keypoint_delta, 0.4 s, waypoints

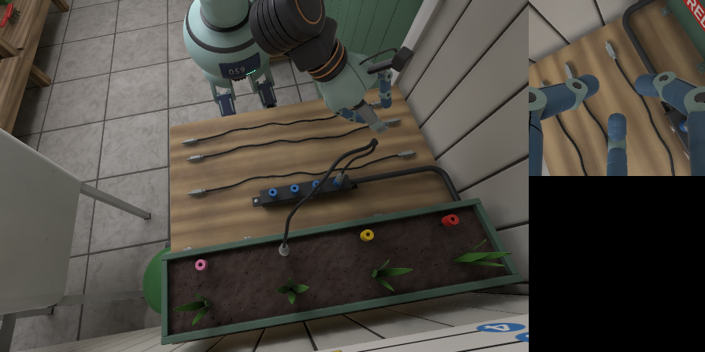R 178 400 291, 67 74 -9, -59 45 -67, 37, tips 0 -26 147, 23 13 147, -23 14 146. Base. Camera 1353, -7 92 40, 100 8 0

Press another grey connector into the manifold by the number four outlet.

R557608503522467484508500524t500500500i501501500m500500500
